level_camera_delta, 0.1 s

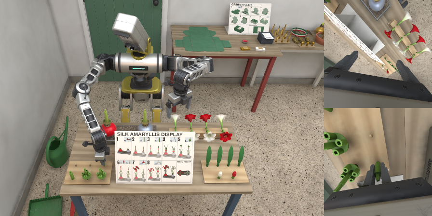R -296 1200 831, 0 100 0, -3 0 100, 16. L 108 874 916, 0 100 0, 81 0 58, 110. Base. Camera 1254, 2 68 73, 100 -3 0

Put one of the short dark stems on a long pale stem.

R501471508500500500485 L500500500 B500500500
